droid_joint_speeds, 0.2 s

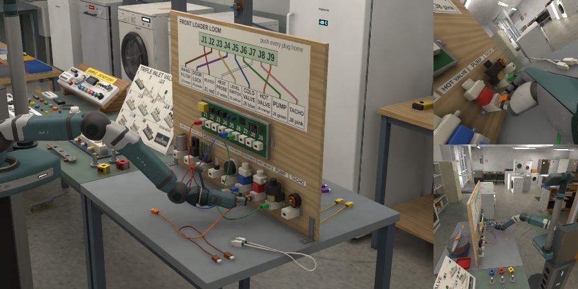R joints -41 77 60 -38 87, 671 574 81, 20 97 -16, 98 -21 -6, 2, tips 11 37 123, 16 62 126, 6 45 63. Torso joints 668. Base. Camera 2030 -993 995, -65 68 -33, 72 69 -1

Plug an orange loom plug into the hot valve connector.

[0.02, -0.10, 0.19, -0.08, 0.00, 1.00, 0.000, 0.005, -0.005, 0.000, -0.005, -0.010, 0.000, 0.000, 0.000, 0.000, 0.000, 0.000, 0.00]
